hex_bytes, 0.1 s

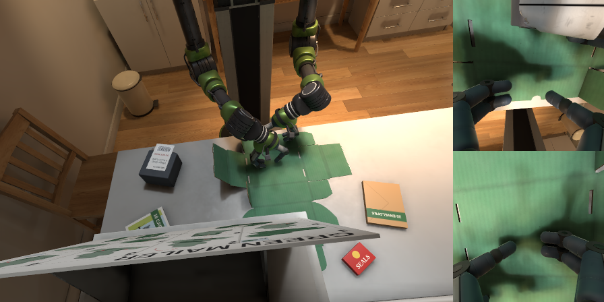R 68 799 457, 12 97 -19, -99 11 -9, 34, tips 0 -26 130, 12 25 130, -12 25 130. L 101 778 557, -21 98 -2, -98 -21 -7, 48, tips 0 33 130, 12 -32 130, -12 -32 131. Base. Camera 806, -10 83 55, 99 12 0

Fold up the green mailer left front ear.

800800800800800800A8580080080080080080080080080080278474E8008008009DD800800800800800800800800800800800800
